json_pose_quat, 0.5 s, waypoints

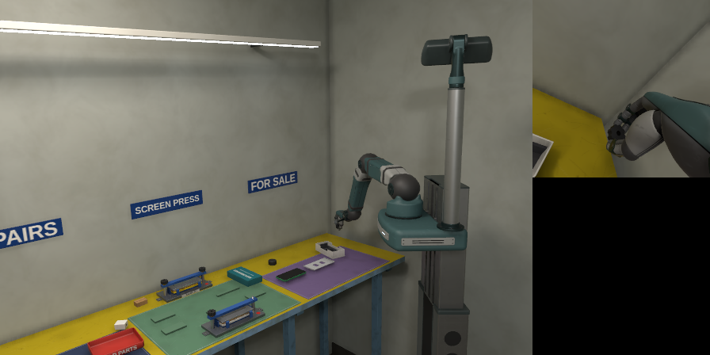R 244 -720 120, 11 -47 -88, 20 -85 48, 23, tips 15 26 124, 21 65 126, 4 64 125. Base. Camera 465 1653 871, 7 -98 -19, -100 -7 -4
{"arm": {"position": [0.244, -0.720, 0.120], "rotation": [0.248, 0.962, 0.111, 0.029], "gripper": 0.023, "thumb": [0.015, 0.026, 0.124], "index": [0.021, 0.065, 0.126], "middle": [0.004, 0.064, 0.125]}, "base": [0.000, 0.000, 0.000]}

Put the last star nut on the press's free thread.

{"arm": {"position": [0.411, -0.626, 0.132], "rotation": [0.284, 0.928, 0.231, 0.072], "gripper": 0.009, "thumb": [0.016, 0.040, 0.121], "index": [0.021, 0.054, 0.123], "middle": [0.004, 0.059, 0.123]}}
